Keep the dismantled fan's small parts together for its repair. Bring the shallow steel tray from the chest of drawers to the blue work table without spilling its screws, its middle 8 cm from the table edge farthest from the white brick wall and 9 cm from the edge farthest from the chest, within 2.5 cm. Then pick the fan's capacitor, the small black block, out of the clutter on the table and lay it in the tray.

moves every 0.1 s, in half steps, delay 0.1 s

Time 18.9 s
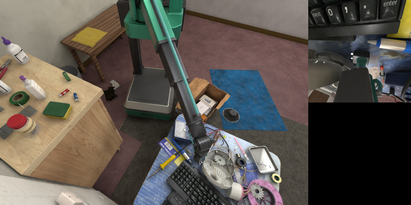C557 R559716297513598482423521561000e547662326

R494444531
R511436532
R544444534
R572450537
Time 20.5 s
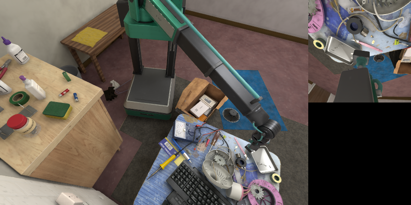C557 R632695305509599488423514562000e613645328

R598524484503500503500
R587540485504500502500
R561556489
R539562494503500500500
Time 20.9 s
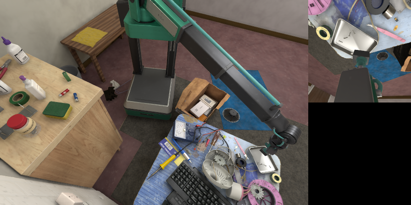C557 R647702302507599490423511563000e630652323

R519554498
R507538496
R502522499
hold
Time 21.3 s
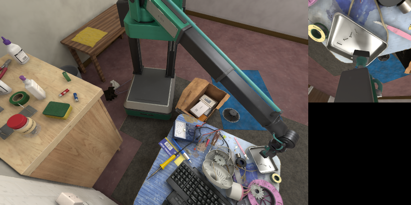C557 R650710302507599491423511563000e633659322

hold
hold
R494516499
R491528502
R493532501
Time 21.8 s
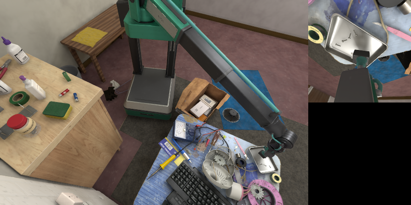C557 R649712303507599491423511563000e632661322

R499528498
R502522499
R502516499
R502512499
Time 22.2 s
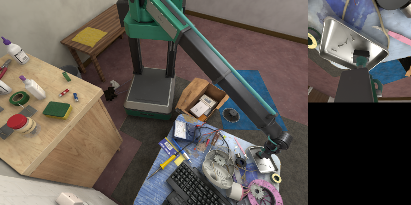C557 R648716303507599491423511563000e632665322

hold
hold
R500506500501502502530
hold
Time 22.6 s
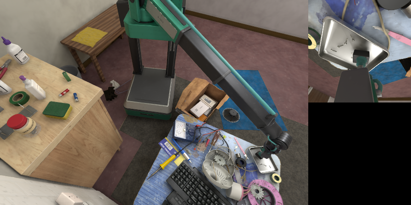C557 R648716303507599491423511563000e632665322

R502508499500500500500
hold
hold
hold
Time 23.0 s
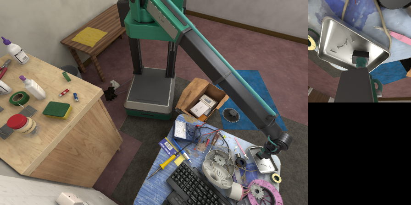C557 R649717302506599491423510563040e631664323

R495492504
R492480506
R494464505501500502500
R500452500504500505500
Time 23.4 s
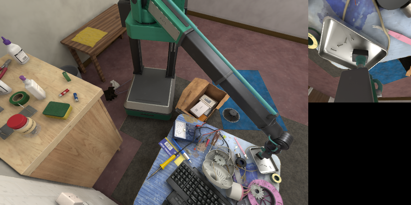C557 R648713303506599492423510563040e630659324

R502438499507500505500
R500428500509500505500
R500432500509500505500
R502448499508500506500
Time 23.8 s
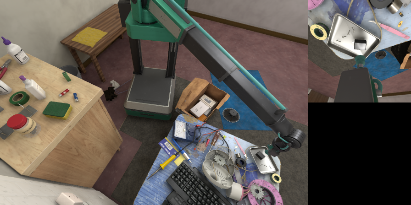C557 R648699303502600497423503563040e631645322

R502468499507500505500
R502490499
hold
hold
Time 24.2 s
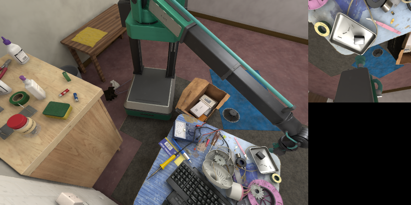C557 R648694302500600500423500563040e632641320

hold
hold
hold
hold
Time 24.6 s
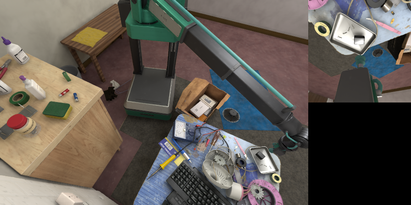C557 R648694302500600500423500564040e632641320

hold
hold
hold
hold
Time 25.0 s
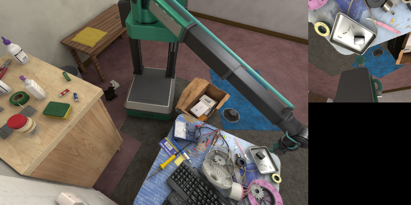C557 R648694302500600500423500564040e632641321

done
